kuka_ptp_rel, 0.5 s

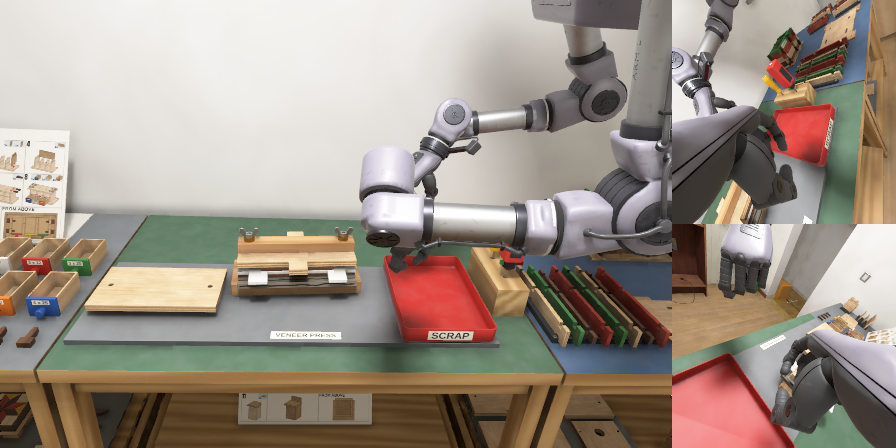R joints -36 10 116 -143 54 140, 221 -118 1050, -10 10 -99, 82 57 -2, 9, tips 16 29 108, 22 63 110, 5 43 74, -11 40 66, -27 38 60. L joints -16 3 103 -141 101 58, 236 91 1050, 10 -9 -99, 54 84 -2, 9, tips 16 -29 108, 22 -63 109, 5 -43 74, -11 -40 66, -27 -38 60. Torso joints 770. Base. Camera 284 808 1467, 10 -89 -44, -99 -13 5

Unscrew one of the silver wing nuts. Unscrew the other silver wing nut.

R: PTP_REL {A1 0.15, A2 -0.08, A3 -0.04, A4 -0.04, A5 0.08, A6 -0.01}
L: PTP_REL {A1 0.14, A2 0.05, A3 -0.06, A4 0.04, A5 0.02, A6 0.03}
SET_base({forward 70.0, left 62.7, turn_left -14.92})
